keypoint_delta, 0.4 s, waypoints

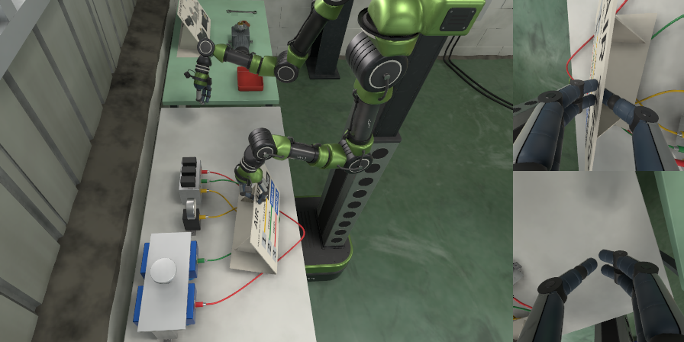R -200 1038 1199, 0 100 0, 35 0 94, 3, tips 0 -10 146, 12 9 147, -12 10 147. L 41 982 637, 28 94 -20, -96 29 4, 0, tips 0 6 143, 12 -8 145, -12 -9 145. Base. Camera 2057, 3 79 61, 100 -4 0

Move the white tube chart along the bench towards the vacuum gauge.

R500500499502500505499500497t500500500i500500500m500500500 L524494497487503501487505501t500479487i500518491m500519491 B500500500
